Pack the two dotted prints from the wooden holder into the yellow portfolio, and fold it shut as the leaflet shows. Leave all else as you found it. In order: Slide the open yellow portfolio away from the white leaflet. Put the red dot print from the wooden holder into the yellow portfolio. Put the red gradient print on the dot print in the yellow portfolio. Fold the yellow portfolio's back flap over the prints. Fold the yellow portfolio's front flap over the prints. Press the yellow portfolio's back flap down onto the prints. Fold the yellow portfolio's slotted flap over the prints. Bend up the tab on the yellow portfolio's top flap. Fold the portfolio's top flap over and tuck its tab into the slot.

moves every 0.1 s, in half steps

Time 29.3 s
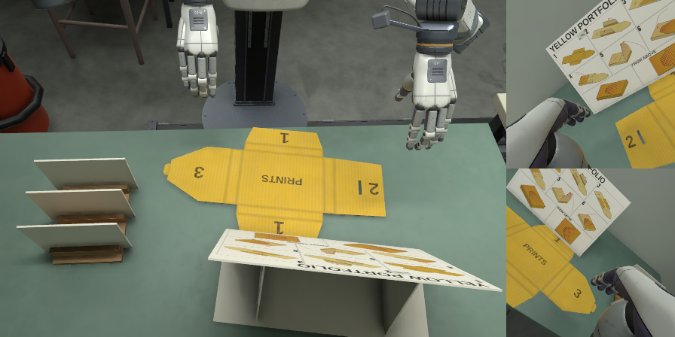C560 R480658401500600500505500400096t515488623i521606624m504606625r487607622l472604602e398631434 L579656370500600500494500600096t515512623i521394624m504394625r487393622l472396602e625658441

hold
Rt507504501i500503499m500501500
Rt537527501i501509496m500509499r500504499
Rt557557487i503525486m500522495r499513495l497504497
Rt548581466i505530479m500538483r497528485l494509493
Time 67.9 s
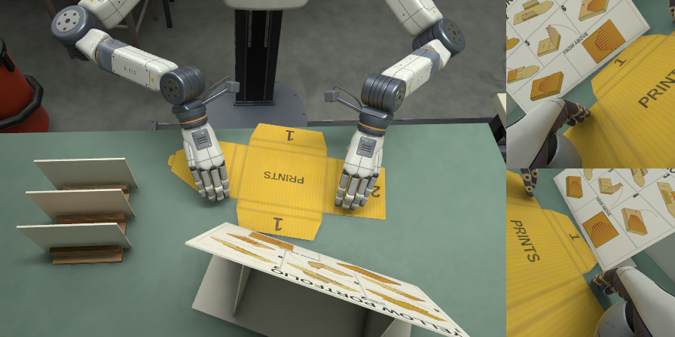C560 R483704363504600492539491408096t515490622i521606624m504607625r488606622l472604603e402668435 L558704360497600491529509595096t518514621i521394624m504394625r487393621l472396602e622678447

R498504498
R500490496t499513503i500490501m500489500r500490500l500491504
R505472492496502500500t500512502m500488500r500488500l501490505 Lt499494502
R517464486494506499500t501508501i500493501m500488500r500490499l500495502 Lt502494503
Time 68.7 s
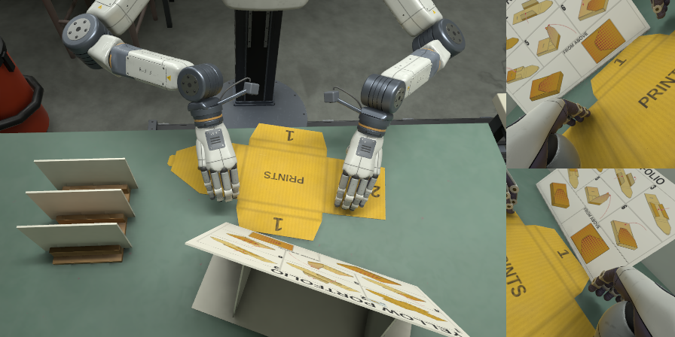C560 R491697356504599487526486405072t515505625i521591626m504593625r488592622l473593608e412668427 L558705360497600492529509595096t517515620i521394624m504394625r487393621l472396602e622678447

R559502449494526499500e576502459 Lt500494503
R542512462496518500500 Lt499493502
R521526472496510500500t500498500 Lt497493502
R508538483
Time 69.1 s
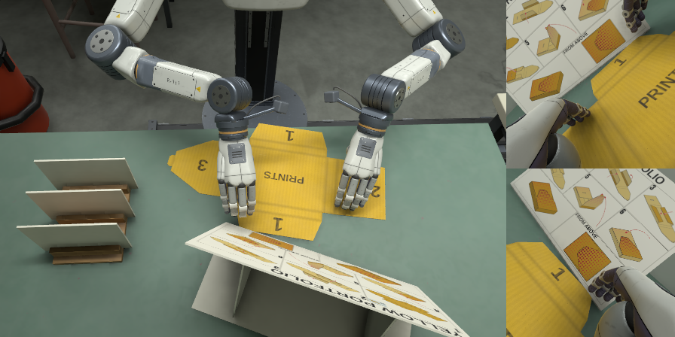C560 R500699348502599483513483402074t515502624i521591625m504592625r488592622l472593608e424669422 L558705360497600492529509595096t517514621i521394624m504394625r487393621l472396602e622678447

R501538490500502500500 Lt501494502
R500532496
R500530498
R500536500t501502500 Lt500494502
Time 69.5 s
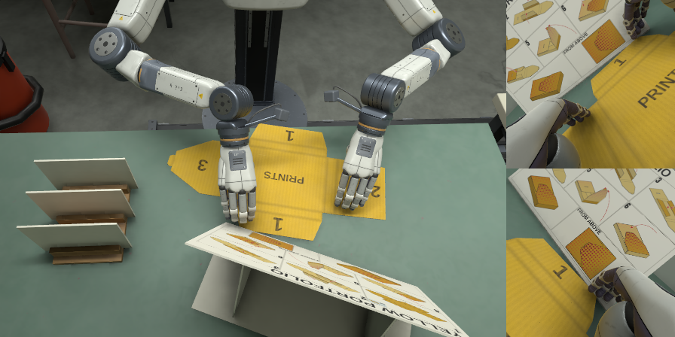C560 R501702347503598483512483402075t514501624i521591625m504592625r488592622l472593608e425671422 L558704361497600491529509595096t517513621i521394624m504394625r487393621l472396602e622678447

R498536498 Lt498495502
Rt503501500 Lt502495502
hold
Rt503501501 Lt501495501
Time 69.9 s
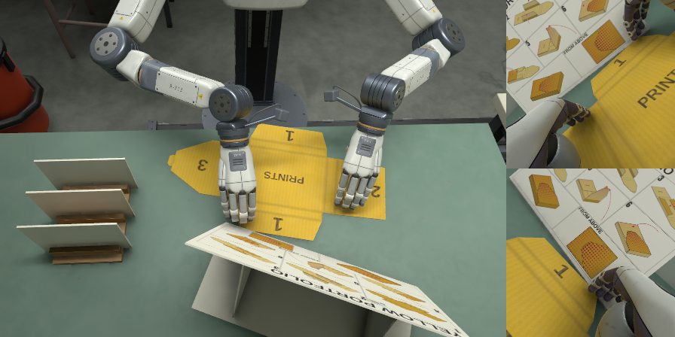C560 R501703347503599484512484402074t513502624i521591625m504592625r488592622l472593608e426671422 L558704361497600491529509595096t517513621i521394624m504394625r487393621l472396602e622678447

Rt503500501i500501500m500501500r500501500l500501500 Lt498495501
Rt504500501i500502500 Lt502495501
R498534496t504499501r500502500l500501500 Lt501495502
Rt504497501i500502500m500502500r500502500l500502499 Lt500495502
R499534494l500502499 Lt498495502
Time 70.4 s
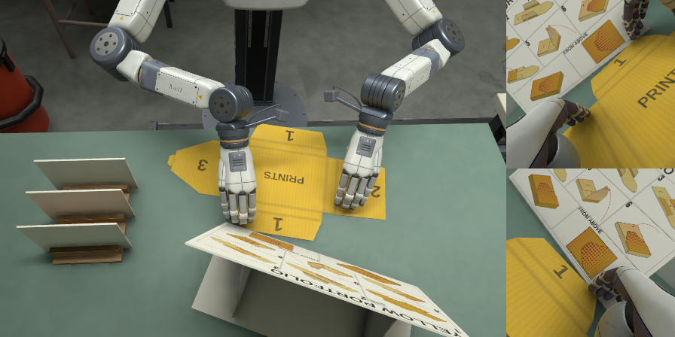C560 R501703346503599485512484402077t514501625i521593625m504594625r488594622l472595607e426670422 L558704361497600491529509595096t517513621i521394624m504394625r487393621l472396602e622678447

Rt505495500i500503500m500503500r500503500l500502499 Lt502495502
R500534496t505495500i500503500m500503500l500502499
R500534496t504494500i500503500m500503500r500503500l500502499 Lt500495501
Rt504493500i500502500m500503500r500503500l500502499 Lt500495501
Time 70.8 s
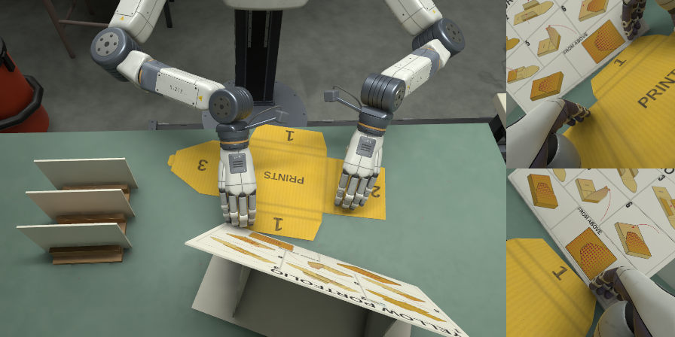C560 R501703345503599485512484402084t514498625i521597625m504597625r488597622l472598606e426670421 L558704361497600491529509595096t517513621i521394624m504394625r487393621l472396602e622678447

R500534498t505493499i500502500 Lt502495502
Rt505491498i500503500m500503500r499505500l500502499 Lt502495502
R498536498t505491498r499506499 Lt500495502
R498536498t505489497i500502500m500503500r499508499l500502499 Lt501495501
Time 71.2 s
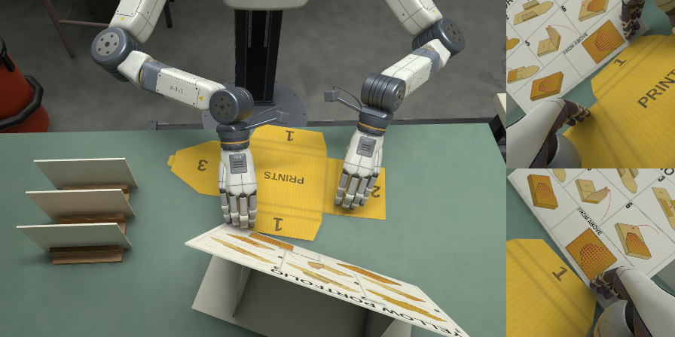C560 R501703345503599484512484402090t515495625i521601625m504600625r488596622l472600605e427670421 L558704361497600491529509595096t517513622i521394624m504394625r487393621l472396602e622678447

R498536496t505489497r499509499 Lt502495501
Rt505489497i500502500m500503500r498511499l500502499 Lt501496501
R498534496t505491497r498512498 Lt502496501
R497532494i500501500r498513498l500502499 Lt499496501
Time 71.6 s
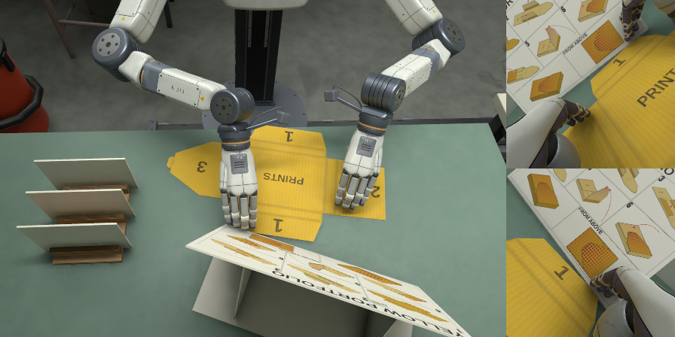C560 R501703345502599483512483402096t517483621i521603625m504603625r488599622l472602604e427671421 L558704361497600491529509595096t518512622i521394624m504394625r487393621l472396602e622678447

R497530492t502499499i500501499m500502500r498514497l500502499 Lt501496501
R495530491t502501500m500501500r498515497
R495530491i500503499m500502500r497515496l500502499 Lt499497501
Rt502503501m500502500r497513496 Lt498497501
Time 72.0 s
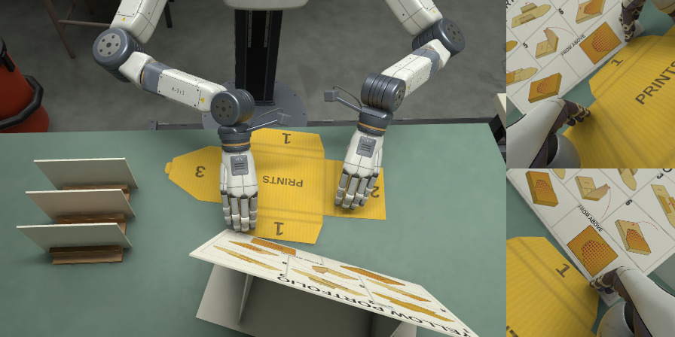C560 R501703345502599484513484402096t516482620i521603625m504605625r488608621l472604602e427671421 L558704360497600491529509595096t519511622i521394624m504394625r487393621l472396602e622678447

Rt501504502
R495528493t500505502 Lt496497501
Rt502506502r497507498 Lt501498501
Rt504507502r497505498 Lt500498501
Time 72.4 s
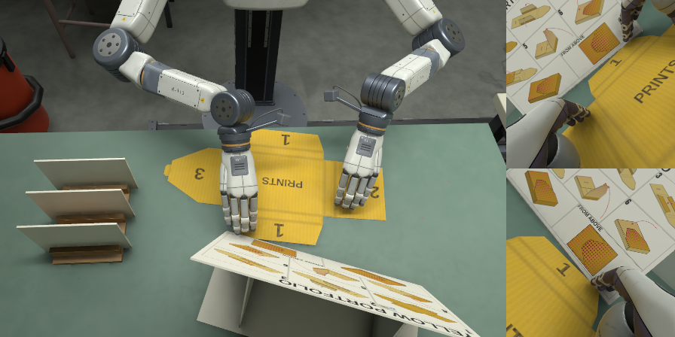C560 R501703344502599484512484402096t516483621i521606624m504606625r488613620l472605602e427671421 L558704360497600491529509595096t519510622i521394624m504394625r487393621l472396602e622678447

Rt505507502
Rt505508502r497502499 Lt499498501
Rt504509502r498499500
Rt503509502r499497501 Lt496498500
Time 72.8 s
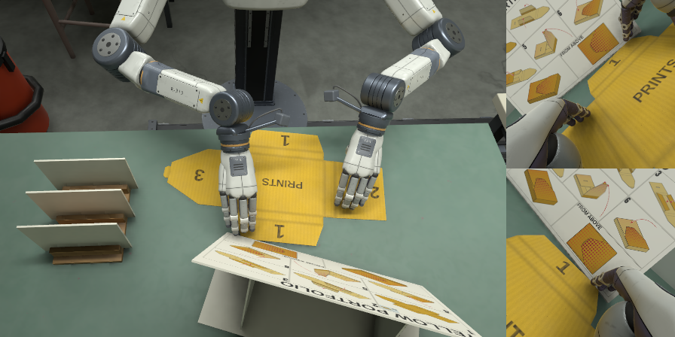C560 R501703344502599485513485402096t518486622i521606624m504606625r485614619l472605602e427670421 L558704360497600491529510595096t519510623i521394624m504394625r487393621l472396602e622678447

Rt502508502r500496501
Rt501507501r502495502 Lt496498500
Rt501506501r502495501 Lt501499501
Rt500506501r502497501 Lt501499501
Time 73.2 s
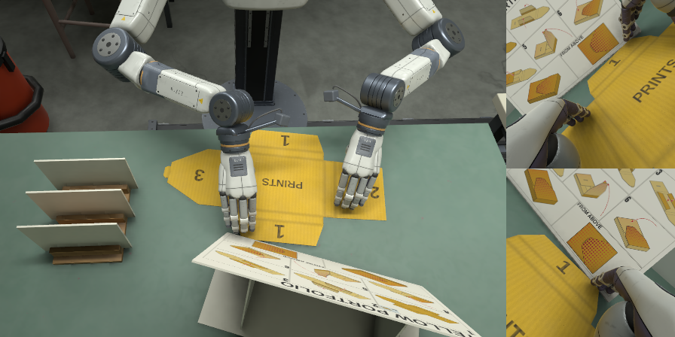C560 R501703344503599486512486402096t517486622i521606624m504606625r487608621l472605602e427670421 L558704361497600491529510595096t518510622i521394624m504394625r487393621l472396602e622678447

Rt500506501 Lt500499501
Lt498498501
Lt500499500
Lt498498500
Rt500506501 Lt500499500
Lt501499501
Lt500499501
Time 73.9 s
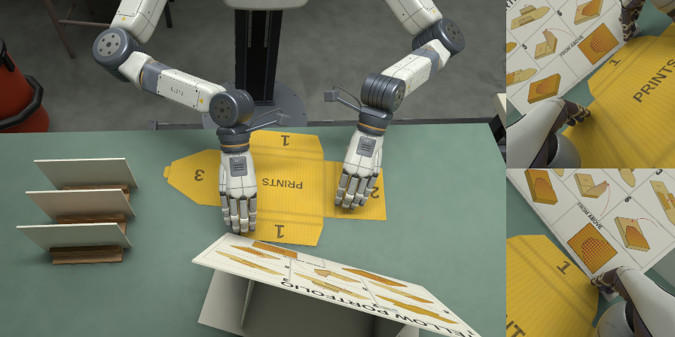C560 R501703344503599486512486402096t517486621i521606624m504606625r488607621l472605602e428670421 L558704360497600491529510595096t519510623i521394624m504394625r487393621l472396602e622678447

hold
Rt500506501 Lt496498500
Lt499499500
Rt499506501 Lt496498500
hold
Lt500499501
Lt499499501
hold
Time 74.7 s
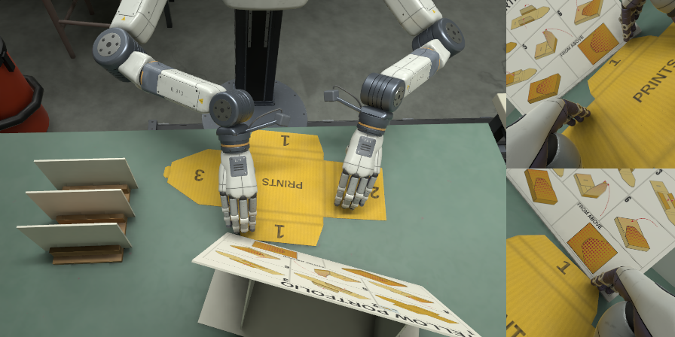C560 R501703345503599486512486402096t516486621i521606624m504606625r488607621l472605602e428670421 L558704361497600491529510595096t519510623i521394624m504394625r487393621l472396602e622678447

hold
Rt499506501 Lt496498500
Lt499499500
Rt498506501 Lt496498500
hold
Lt500499501
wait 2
Lt496498500
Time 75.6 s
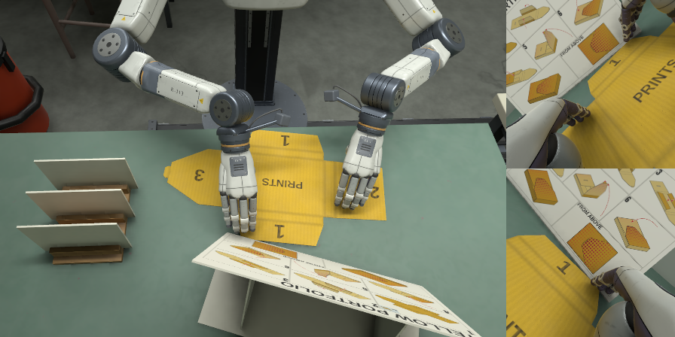C560 R501703345503599486512486402096t516486621i521606624m504606625r488607621l472605602e428670421 L558704361497600491529510595096t519510623i521394624m504394625r487393621l472396602e622678447

Lt499499500
Rt498507501 Lt497498500
Lt496498500
Lt500499501
Lt499499501
Rt497507501
hold
Lt499499500
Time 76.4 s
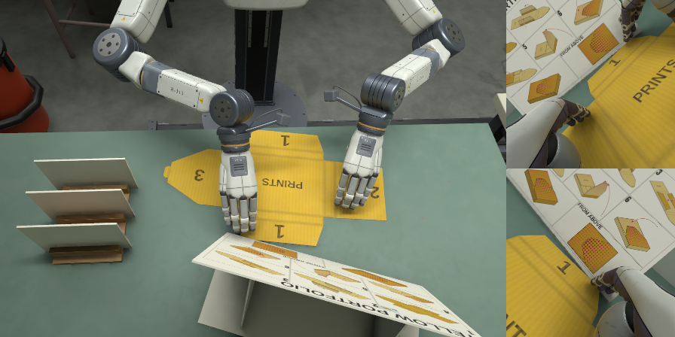C560 R501703345503599486512486402096t516486621i521606624m504606625r488607621l472605602e428670421 L558704361497600491529510595096t519510622i521394624m504394625r487393621l472396602e622678447

Lt496498500
Lt499499500
hold
Lt496498501
Lt501499501
L502508496t500499501
R497528494 L502496498t499499500
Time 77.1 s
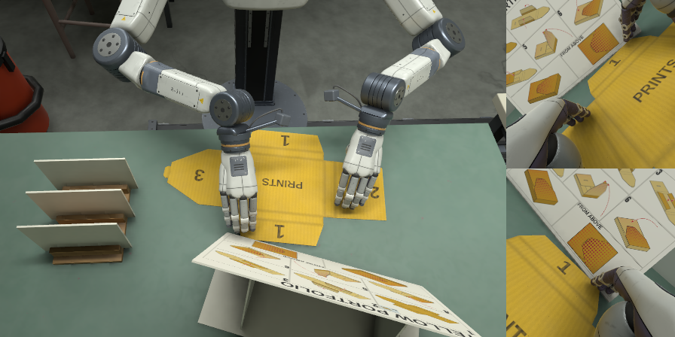C560 R501703345503599486512486402096t516486621i521606624m504606625r488607621l472605602e428670421 L558704361497600491529510595096t519509623i521394624m504394625r487393621l472396602e622678447

L501486492t499499500
R497526494494500501500t497507502 L500476482t497499500
L498478460t497503501
R495524493496500502500t497508502 L498488434t498504500e471482463
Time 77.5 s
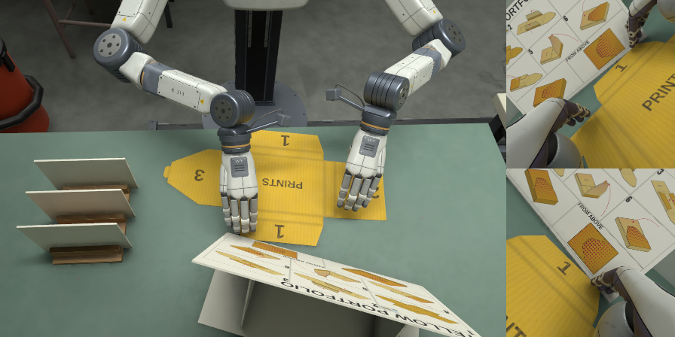C560 R501703344503599486512486402096t515485621i521606624m504606625r488607621l472605602e428670421 L558700356497599490529510595096t515510623i521394624m504394625r487393621l472396602e621676445

R494522495 L497498421t500503500e464482458
R494520495498500502500 L497504425t500501500
L497514445
R497518494 L499526470
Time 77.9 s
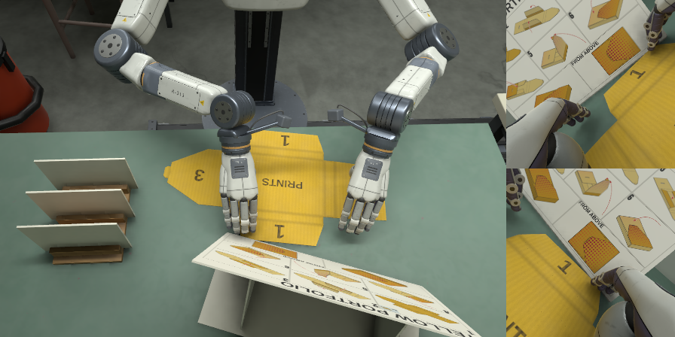C560 R501704344502599488512488401096t515486622i521606624m504606625r488607621l472605602e428670420 L558701344497600491529510595096t515512623i521394624m504394625r487393621l472396602e613673437

R497516494496500502500 L501532488
Rt497507501 L500532496
L500524498
hold
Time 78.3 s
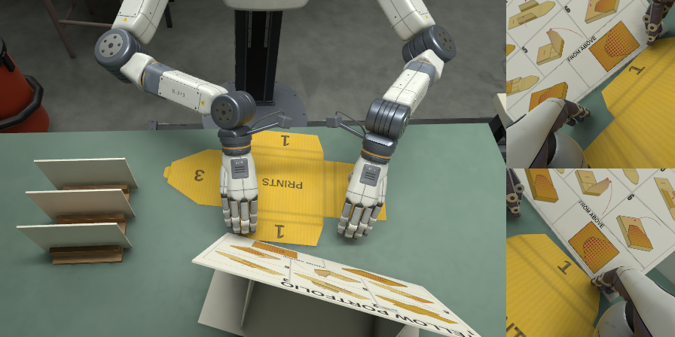C560 R501704344502599489512488401096t515487622i521606624m504606625r488607621l472605602e429670420 L558704343497599490529510595096t514513623i521394624m504394625r487393621l472396602e612675437

Rt498507501
hold
Rt498506501
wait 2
Lt502499500
R496516498
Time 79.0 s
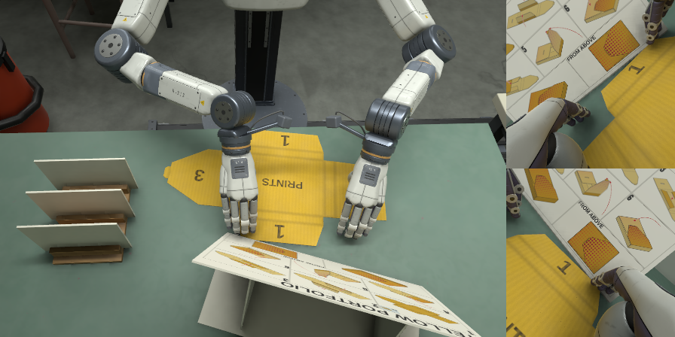C560 R501704344502599488512488401096t514488622i521606624m504606625r488607621l472605602e429670420 L558704343497600491529510595096t514513623i521394624m504394625r487393621l472396602e612675437

R496516500 L502514502
R498518502t499505501 L501514510
R497518506 L502514518t502499501
R499518512e487504507 L504516524
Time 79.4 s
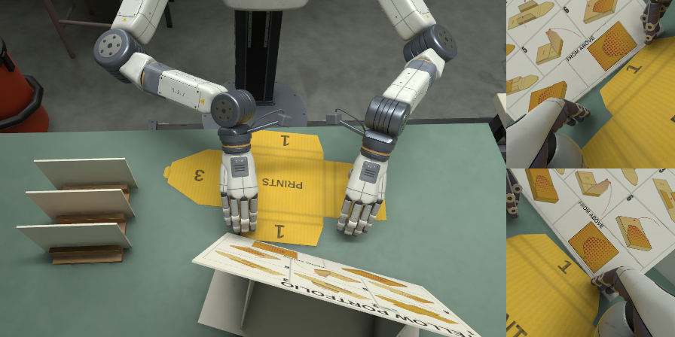C560 R501703345502599488512488401096t514491622i521606624m504606625r488607621l472605602e428670420 L558704345497600491529510595096t514509624i521394624m504394625r487393621l472396602e613675438

R500518518 L505518529
R502518522 L505518533t503504499
R504520524t501498500 L507518535
R504520526t503495500 L507518535t503506498
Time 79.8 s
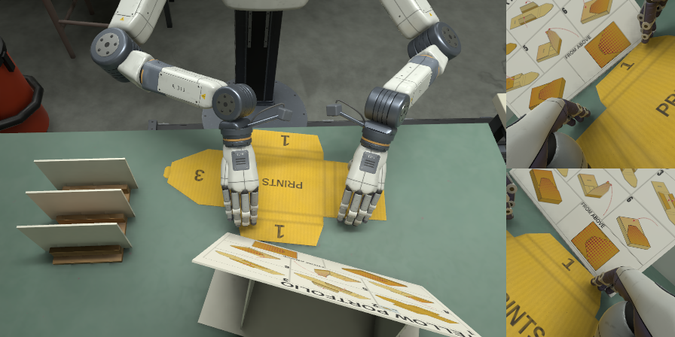C560 R502703349502599487512487402090t512500624i521606624m504606625r488607621l472605602e427670421 L559704351497600491529510595096t515509624i521394624m504394625r487393621l472396602e617676441

R503522528 L505518535t503506498
R503522528t505492499 L505516535t503507498
R505522529t506491499 L505516535t503506498
R506522525t507490499 L505516533
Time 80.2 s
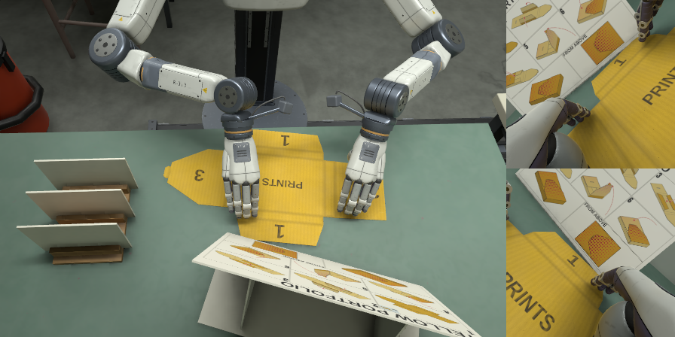C560 R502703353502599487512487402088t513503624i521606624m504606625r488607621l472605602e425671422 L559704357497600491529510595096t516513623i521394624m504394625r487393621l472396602e621677445

R506522523t507489499 L505514531t502504498
R504522518t508491499 L504514526
R503522512t508492499 L502514518t503503499
R501522508t508493499 Lt503501500
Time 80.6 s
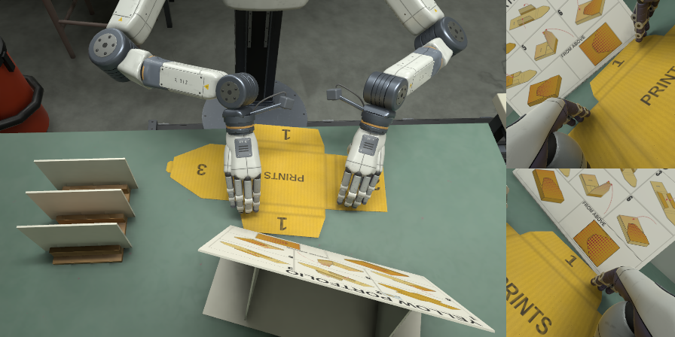C560 R503703356502599487512487402093t515498624i521606624m504606625r488607621l472605602e425671422 L560704362497600491529510595096t515515622i521394624m504394625r487393621l472396602e623678448

L502512504t503500500
hold
Rt506494500 Lt503500500
Lt504500500
hold
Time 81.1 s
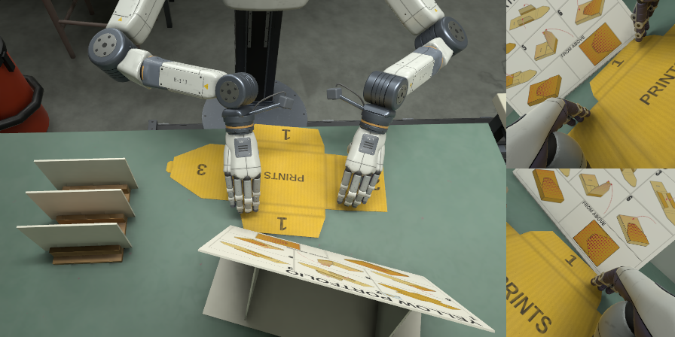C560 R503703356502599488512487402092t516499625i521606624m504606625r488607621l472605602e424671422 L560704362497600491529510595096t515513622i521394624m504394625r487393621l472396602e624678449

Rt505493499
Rt505493498 Lt504500500
hold
Rt504493498
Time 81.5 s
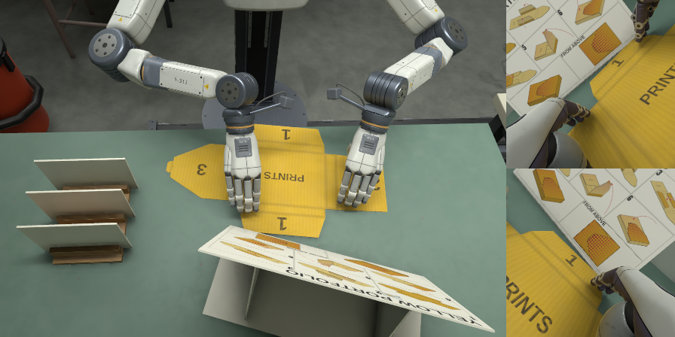C560 R503703356502599488512488402094t516497624i521606624m504606625r488607621l472605602e425671422 L560704362497600491529510595096t515513622i521394624m504394625r487393621l472396602e624678449

Rt505495499
Lt503502499
Rt503496500 Lt502504498
Rt501497500 Lt502506498
Lt503505498
R500520502 Lt503504498
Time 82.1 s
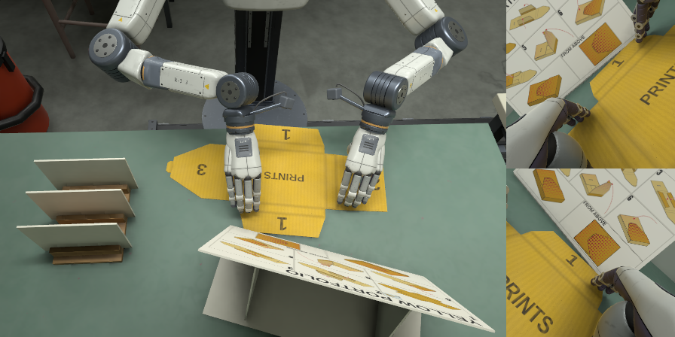C560 R503703356502599488512488401096t518494624i521606624m504606625r488607621l472605602e425671422 L560705362497600491529510595096t515515621i521394624m504394625r487393621l472396602e624678449

Rt501498499
Lt503501499
Lt502502499
hold
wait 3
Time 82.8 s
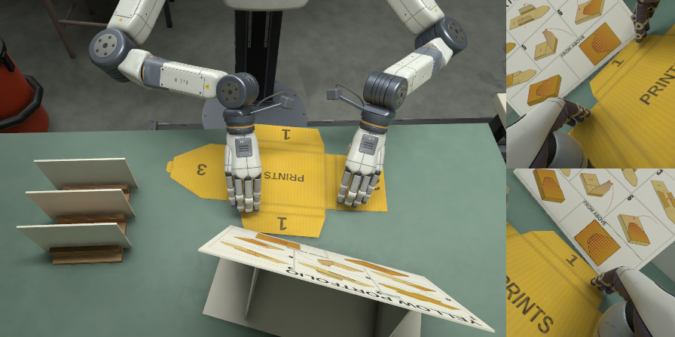C560 R503703356502599488512488401096t517493623i521606624m504606625r488607621l472605602e425672422 L560705362497600491529510595096t516515620i521394624m504394625r487393621l472396602e624678449

hold
hold
hold
hold
Rt501498500
hold
hold
Rt500498500
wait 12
Rt499498500
hold
hold
hold
hold
Rt499498499
hold
hold
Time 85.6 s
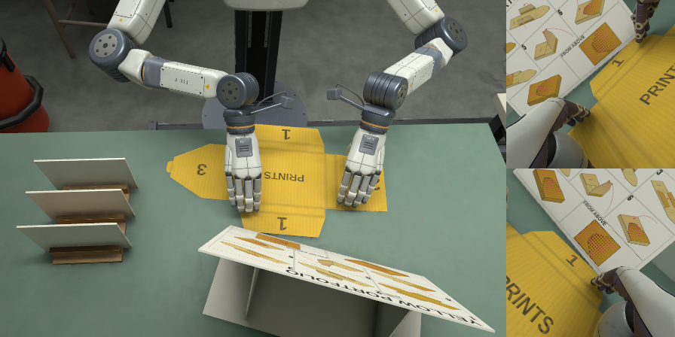C560 R503703356502599488512488401096t517493623i521606624m504606625r488607621l472605602e425672422 L560705362497600491529510595096t516515620i521394624m504394625r487393621l472396602e624678449

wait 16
Rt499499500
hold
hold
hold
hold
hold
Rt498499500
hold
hold
R498508500 L500502500
R496498500 L500492502
R496486502500498500500 L500484502502500500500
R495476506502498500500 L500478504504498498500t500500501
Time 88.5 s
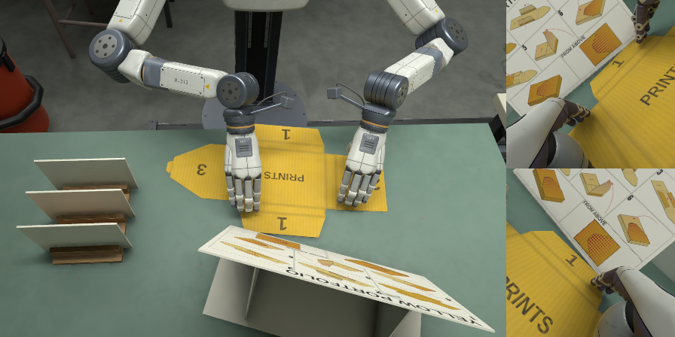C560 R503703356502599489512488401096t515493623i521606624m504606625r488607622l472605602e424671422 L560703362497600491529509595096t517517620i521394624m504394625r487393621l472396602e624677448

R500478518510496503500t500496500 L499480506510498497500t498497503
R503492530516494504500t500495500 L499488510516496496500
R504500541524492504500e501484494 L501496510523494494500t498497502
R502500542526492504500 L501496512523494492500
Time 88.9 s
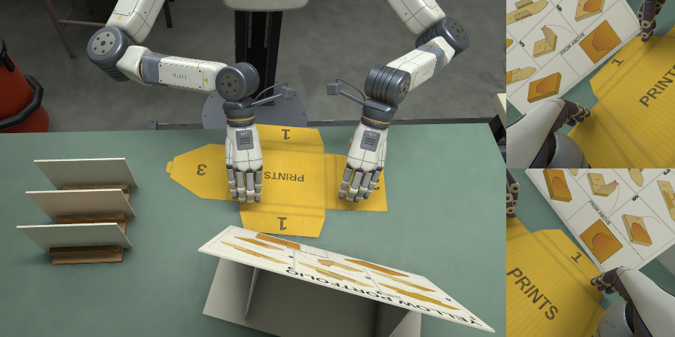C560 R503700362500600499516499401096t515488623i521606624m504606625r488607622l472605602e425669421 L560701364500600502526498597096t515513623i521394624m504394625r487393621l472396602e622674445

R503500536524494504500 L499500510519496494500
R503506528518496502500 L501506506513498495500
R502518516510498501500 L500518504508498499500
R501528506 L500526502
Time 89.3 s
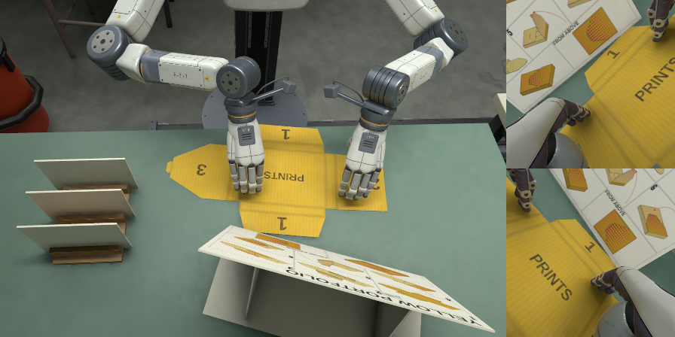C560 R504701369498599511519511402096t515488623i521606624m504606625r488607622l472605602e425668421 L560701366503599512524488596096t515512623i521394624m504394625r487393621l472396602e620673442

R500528500 L500528500e503506506
R500524500 L502524500
L502524500
R498522498m501500501
